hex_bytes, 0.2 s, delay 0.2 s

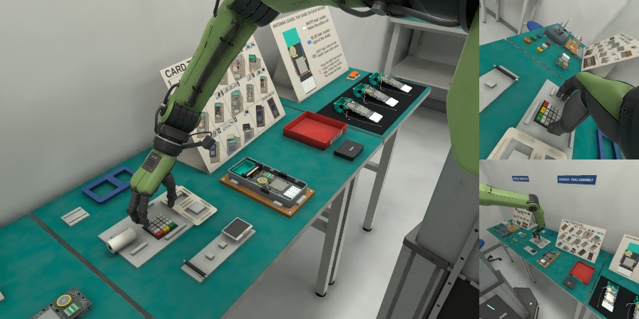R -180 569 618, -1 100 0, -64 0 -77, 60, tips 15 9 125, 24 85 126, 6 84 125, -10 40 66. Base. Camera 1443, 0 57 82, 100 0 0

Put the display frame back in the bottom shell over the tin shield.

7FB80E7768008008005FC800800800800800800800800800800800800800800800
